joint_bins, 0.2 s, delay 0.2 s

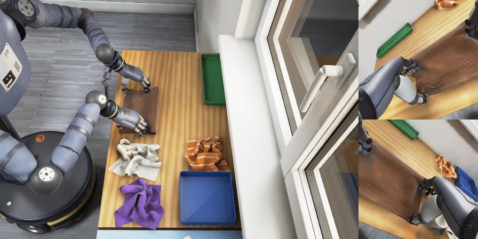R joints 65 21 -84 105 30 -80 77, 520 18 775, 1 5 -100, 99 15 2, 73, tips 15 1 124, 21 91 125, 4 87 125, -13 87 122, -28 90 109. L joints 34 50 -50 124 25 -84 67, 492 206 776, 3 -5 -100, -99 -15 -2, 70, tips 15 -5 124, 21 -90 125, 5 -90 125, -12 -86 122, -28 -87 109. Torso joints 592. Base. Camera 755 -698 1846, -4 59 -80, 99 14 5

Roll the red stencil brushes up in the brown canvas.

128 128 128 129 129 127 128 201 128 132 129 128 126 128 128 127 128 128 126 128 128 126 128 128 128 128 129 128 127 129 191 128 128 128 128 130 129 128 129 128 128 128 128 128 127 127 128 128 128 128
